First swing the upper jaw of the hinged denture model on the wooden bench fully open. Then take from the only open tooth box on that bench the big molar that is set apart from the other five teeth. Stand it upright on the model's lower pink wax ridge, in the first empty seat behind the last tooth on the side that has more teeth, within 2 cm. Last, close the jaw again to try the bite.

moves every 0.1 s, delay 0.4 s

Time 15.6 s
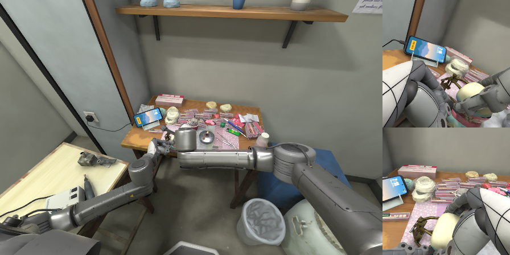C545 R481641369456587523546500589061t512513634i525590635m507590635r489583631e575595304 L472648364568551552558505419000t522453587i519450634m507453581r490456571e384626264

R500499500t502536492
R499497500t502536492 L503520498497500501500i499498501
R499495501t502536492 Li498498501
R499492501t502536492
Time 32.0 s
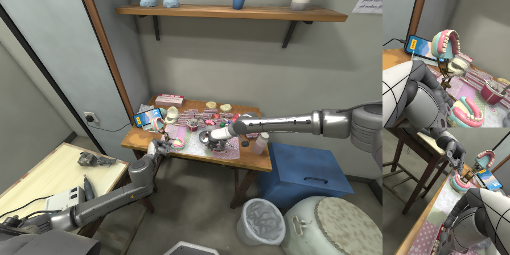C545 R529653359496600501402496520002t518538622i518565624m507547580r489544571e608557303 L472649364568552552558504419000t522452587i518446635m507453581r490456571e384626264

hold
Ri499503501 Li498495501
Ri499502501
R501500499i499502501
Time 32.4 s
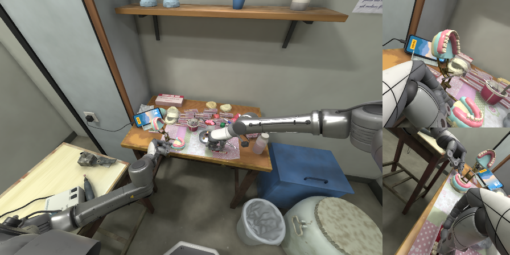C545 R529654359497600501402497520000t518542622i519561623m507547579r489544570e608557303 L472649363568552552558504419000t522452587i518446635m507453581r490456571e384626263

R502500499
R502500499
R502500499
R503500499
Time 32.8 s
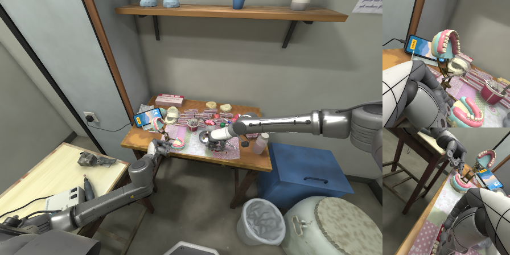C545 R529654359497600501402497520001t518538622i519563624m507547580r489544571e608557303 L472649363568552552558504419000t522452587i518446635m507453581r490456571e384626263

R503500498
hold
R501501499
Ri500499500
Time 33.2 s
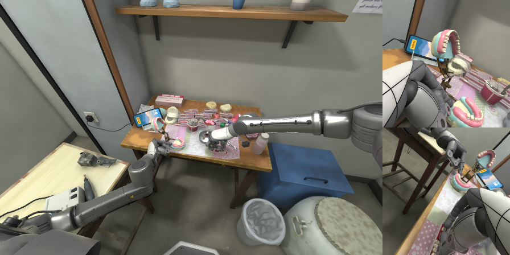C545 R530654359497600501402497520001t518538622i519564624m507547580r489544571e608557303 L472649363568552552558504419000t522452587i518446635m507453581r490456571e384626263

hold
hold
hold
hold
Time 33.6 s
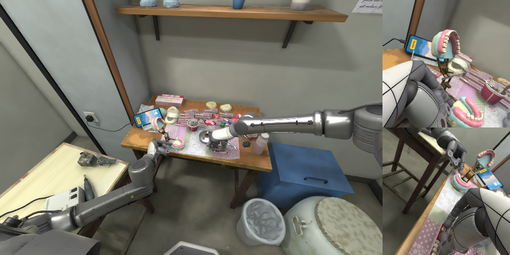C545 R530654359497600501402497520001t518538622i519564624m507547580r489544571e609557303 L472649363568552552558504419000t522452587i518446635m507453581r490456571e384626263

hold
Li498495501
hold
hold
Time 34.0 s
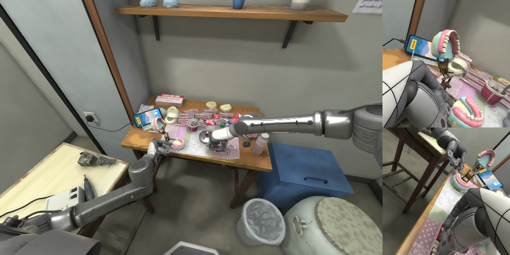C545 R531654359497600501402497520001t518538622i519563624m507547580r489544571e609558303 L472649364568552552558504419000t522452587i518446635m507453581r490456571e384626263

hold
R501500499
hold
R502500499
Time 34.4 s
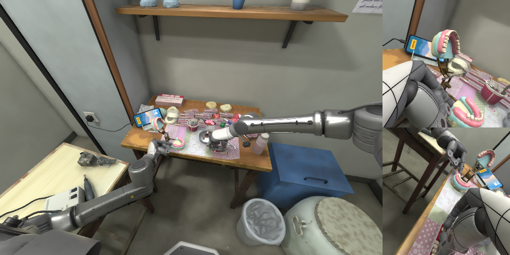C545 R531654359497600501402497520001t518538622i519563624m507547580r489544571e609558303 L472649364568552552558504419000t522452587i518446635m507453581r490456571e384626264

R502500499
R503499499
Ri500499500
R502500499e499499501
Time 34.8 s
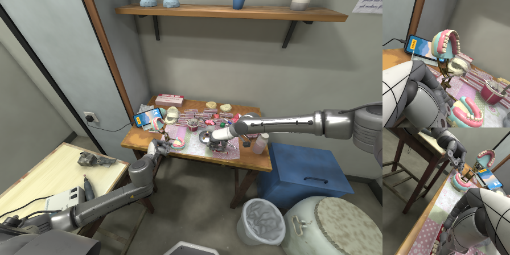C545 R531654358497600501402497520001t518538622i519563624m507547580r489544571e609557302 L472649363568552552558504419000t522452587i518446635m507453581r490456571e384626263

R502500498
R502499498
R502499499
hold
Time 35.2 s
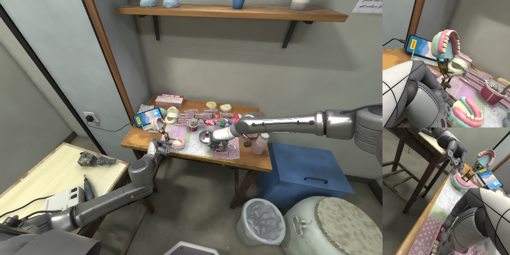C545 R532654358497600501402497520001t518538622i519563624m507547580r489544571e609557302 L472649363568552552558504419000t522452587i518446635m507453581r490456571e384626263

hold
hold
R501498499500503500500
R501497499500507500500
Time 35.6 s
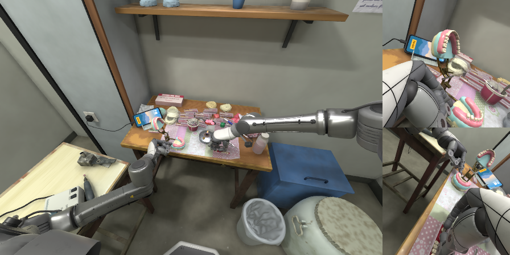C545 R532653358497600501402497520001t518538622i519563624m507547580r489544571e610556302 L472648363568552552558505419000t522452587i518446635m507453581r490456571e384626264

R500497499500511500500
R501499500501514499500e489472508
R500499497500515500500
R497499493499515501500e517517488
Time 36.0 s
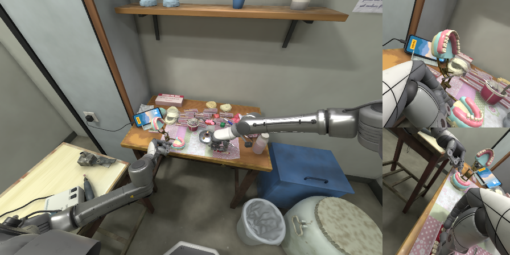C545 R533653358497600501403497525001t518538622i519563624m507547580r489544571e610554302 L472648363568552552558505419000t522452587i518446635m507453581r490456571e384626263

R499501494500515501500e526541480
R501501498501513501500e521540481
R501501499501509501500
R501503500
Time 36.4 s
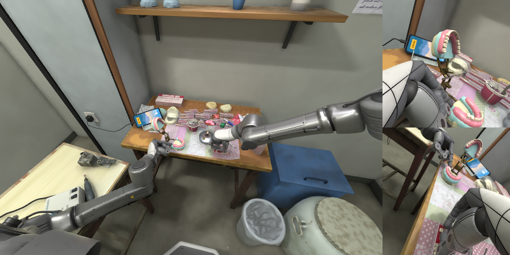C545 R532653357498600500410498544001t518538622i519563624m507547580r489544571e611550302 L472649363568552552558504419000t522452587i518446635m507453581r490456571e385626263

R500503500
R501504500t500500501
R501504499i500501500
R501504499t500501501 Li498496500
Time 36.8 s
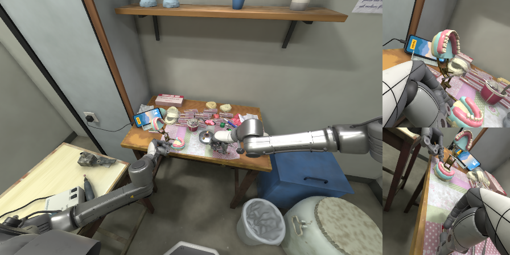C545 R532653357497600502417497555001t518538622i519563624m507547580r489544571e616561297 L472649363568552552558504419000t522452587i518446635m507453581r490456571e384626263

hold
hold
hold
Ri500499500
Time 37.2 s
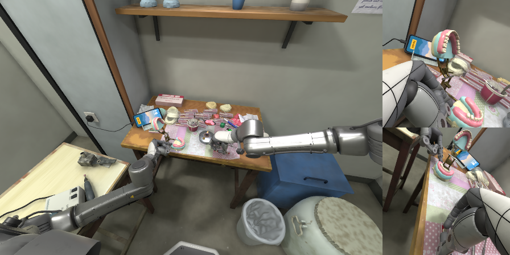C545 R532653357497600502417496556000t518539622i519563624m507547580r489544571e617562296 L472649364568552552558505419000t522452587i518446635m507453581r490456571e384626264

R500504500499500499500t500500502
R499505500498500496500
R499505500497500494500t500499502
R500505499497500496500
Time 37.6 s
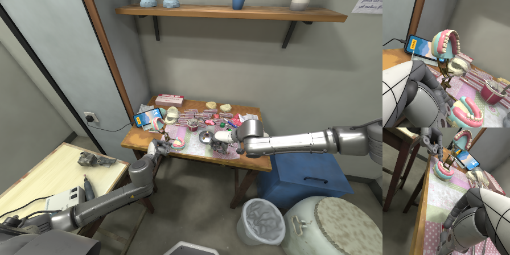C545 R532653357497600502417496555000t518539622i519563624m507547580r489544571e617562296 L472649364568552552558505419000t522452587i518446635m507453581r490456571e384626264

R501505499i499500501
hold
R501505499500500499500 Li498495501
hold
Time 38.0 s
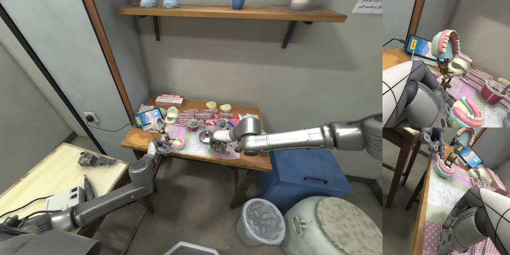C545 R532653357502600499417503556000t518539622i519562623m507547580r489544571e614559299 L472649364568552552558504419000t522452587i518446635m507453581r490456571e384626264

hold
Ri499501501
hold
R502503499t499498502
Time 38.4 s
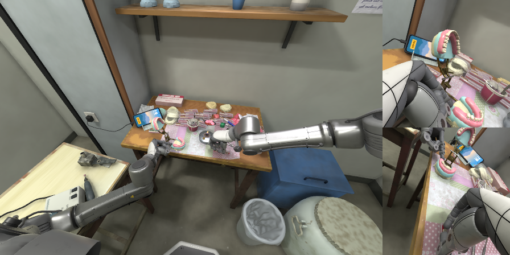C545 R532653357503600499417503556000t518539622i519562623m507547580r489544571e613558300 L472649364568552552558505419000t522452587i518446635m507453581r490456571e384626264

R502501499
R503500499500500501500i499501501
R503499498501500502500i499501501
R502501498i500500499
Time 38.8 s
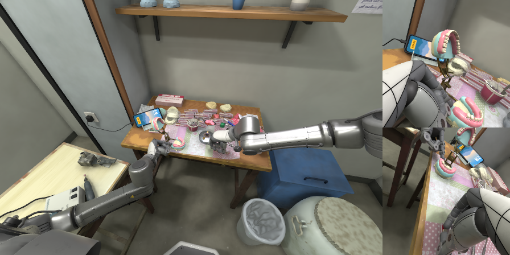C545 R532653357503600499417503556000t518539622i519562623m507547580r489544571e613559300 L472649364568552552558504419000t522452587i518446635m507453581r490456571e384626264

R501503499
R501505499 Li498495501
R501506499t500498500 Li498495501
hold
